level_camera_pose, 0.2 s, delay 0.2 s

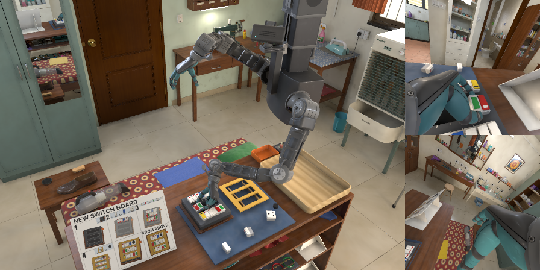R -81 728 1436, 0 100 0, -97 0 -24, 96, tips 15 -12 123, 21 106 124, 4 106 125, -13 107 122. L -1 1300 1194, -65 68 -34, -50 -3 87, 25, tips 17 -19 124, 18 -72 125, 7 -45 63, -10 -43 56. Base. Camera 1380, 0 58 82, 100 0 0
R480682609500600500403500476096t500500500i500500500m500500500r500500500 L500825549435568466450497587025t500500500i500500500m500500500r500500500 B500500500

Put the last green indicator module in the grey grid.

L500829549436569466451498587010t502461487i502537485r500500499
